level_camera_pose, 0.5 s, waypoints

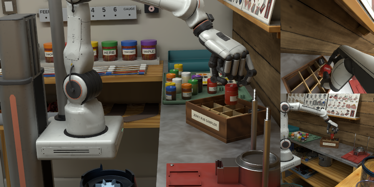R 276 365 1364, 5 100 3, 79 -2 -61, 19, tips 25 39 155, 24 94 157, 9 63 89, -14 60 80, -31 60 72. Base. Camera 509, -1 26 96, 100 4 0
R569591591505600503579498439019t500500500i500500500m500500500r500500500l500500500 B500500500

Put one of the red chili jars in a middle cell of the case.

R569592590505600502579497439003t502522491i504479490m500500501l501500500
